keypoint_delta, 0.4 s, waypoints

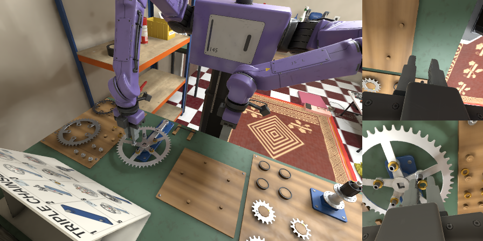R -147 472 442, 0 100 1, -90 0 43, 16. L 192 420 425, 0 100 0, 42 0 91, 24. Base. Camera 546, 5 65 75, 100 -8 0

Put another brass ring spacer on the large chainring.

R502500496485500507514500494 L499499502502500499502500499 B500500500
